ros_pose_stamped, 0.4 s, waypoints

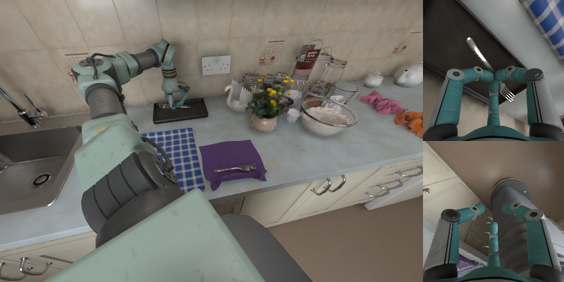R 356 -170 1021, 0 0 -100, -100 0 0, 37, tips 0 -26 147, 23 13 146, -24 14 147. L 306 711 969, 0 -1 -100, -64 -77 1, 2, tips 0 11 132, 7 -4 131, -7 -4 131. Base. Head 55 45. Camera 71 69 1392, 40 58 -71, 82 -57 0
right_pose: {position: {x: 0.3562, y: -0.1704, z: 1.0209}, orientation: {x: 0.707, y: -0.707, z: 0.001, w: 0.000}}
right_gripper: {position: 0.0375}
right_thumb: {thumb_x: 0.0000, thumb_y: -0.0264, thumb_z: 0.1465}
right_index: {index_x: 0.0230, index_y: 0.0134, index_z: 0.1463}
right_middle: {middle_x: -0.0235, middle_y: 0.0137, middle_z: 0.1466}
left_pose: {position: {x: 0.3065, y: 0.7108, z: 0.9691}, orientation: {x: 0.940, y: -0.342, z: 0.001, w: 0.006}}
left_gripper: {position: 0.0023}
left_thumb: {thumb_x: 0.0000, thumb_y: 0.0114, thumb_z: 0.1324}
left_index: {index_x: 0.0071, index_y: -0.0041, index_z: 0.1309}
left_middle: {middle_x: -0.0069, middle_y: -0.0036, middle_z: 0.1310}
base: {forward: 0.0000, left: 0.0000, turn_left: 0.000}
head: {pan: 0.960, tilt: 0.784}

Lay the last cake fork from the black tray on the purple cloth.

right_pose: {position: {x: 0.3564, y: -0.1706, z: 1.0199}, orientation: {x: 0.707, y: -0.707, z: 0.001, w: 0.000}}
right_gripper: {position: 0.0371}
right_thumb: {thumb_x: 0.0000, thumb_y: -0.0261, thumb_z: 0.1464}
right_index: {index_x: 0.0236, index_y: 0.0139, index_z: 0.1468}
right_middle: {middle_x: -0.0235, middle_y: 0.0135, middle_z: 0.1467}
left_pose: {position: {x: 0.3104, y: 0.6401, z: 0.9719}, orientation: {x: 0.833, y: -0.554, z: 0.003, w: 0.005}}
left_gripper: {position: 0.0000}
left_thumb: {thumb_x: 0.0000, thumb_y: 0.0080, thumb_z: 0.1300}
left_index: {index_x: 0.0033, index_y: -0.0019, index_z: 0.1287}
left_middle: {middle_x: -0.0030, middle_y: -0.0022, middle_z: 0.1284}
base: {forward: -0.0001, left: 0.0000, turn_left: 0.000}
head: {pan: 0.957, tilt: 0.784}
